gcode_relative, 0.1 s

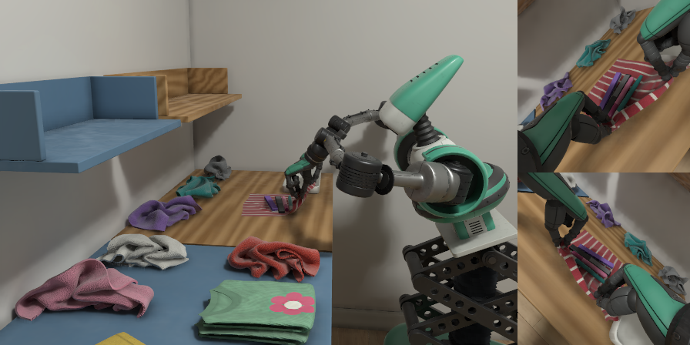R 509 -161 74, -2 8 -100, 97 25 0, 0, tips 14 39 125, 25 47 125, 5 50 126, -10 43 56, -22 42 51. L 543 -6 67, -2 -5 -100, -94 34 0, 0, tips 14 -37 125, 23 -48 125, 6 -49 126, -10 -43 56, -22 -42 51. Base. Camera 437 1544 511, 15 -96 -23, -99 -15 0

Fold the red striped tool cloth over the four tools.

T1 G91 G1 X-1.4 Y0.3 Z-2.7 A0.0 B0.0 C0.0 S0.5
T2 G91 G1 X-6.4 Y2.3 Z-0.6 A-0.3 B0.1 C1.2 S0.0
